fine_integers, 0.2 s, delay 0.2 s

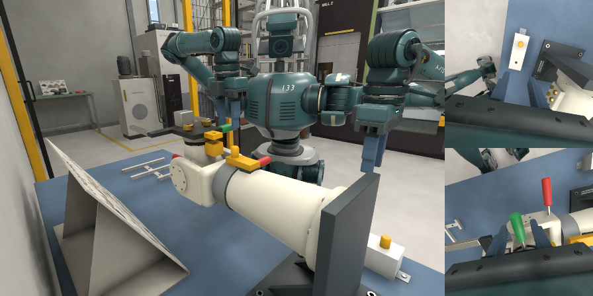R 413 -20 278, -1 0 -100, 33 94 -1, 44. L 448 323 228, 0 -1 -100, 95 -31 0, 36. Base. Camera 969 290 417, -81 -49 -32, -50 86 -4
41306,-2027,27833,-5281,-30867,90,4389,44797,32255,22796,25391,18395,-19,3615,0,0,0

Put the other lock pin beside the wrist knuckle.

38260,-5979,32977,-5329,-30877,40,4389,45490,35344,15282,25384,18400,-30,3615,4,-2,1
